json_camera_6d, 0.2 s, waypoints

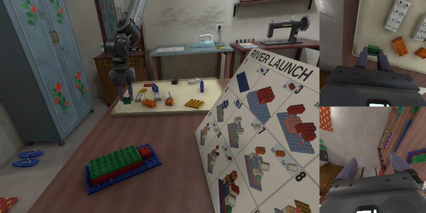R -469 -10 424, 9 89 45, 93 -23 28, 94. L -142 -38 755, 9 89 44, 100 -9 -1, 30. Base. Camera 351, -9 -89 -45
{"right": {"position": [-0.469, -0.010, 0.424], "rotation": [-0.349, -0.392, 0.851, 0.933, -0.230, 0.277], "gripper": 0.094}, "left": {"position": [-0.142, -0.038, 0.755], "rotation": [-0.028, -0.444, 0.896, 0.996, -0.090, -0.013], "gripper": 0.030}, "base": [0.000, 0.000, 0.000]}

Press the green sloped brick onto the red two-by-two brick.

{"right": {"position": [-0.469, -0.010, 0.424], "rotation": [-0.349, -0.392, 0.851, 0.933, -0.230, 0.277], "gripper": 0.094}, "left": {"position": [-0.134, -0.029, 0.732], "rotation": [-0.189, -0.423, 0.886, 0.978, -0.161, 0.131], "gripper": 0.020}, "base": [0.000, 0.000, 0.000]}
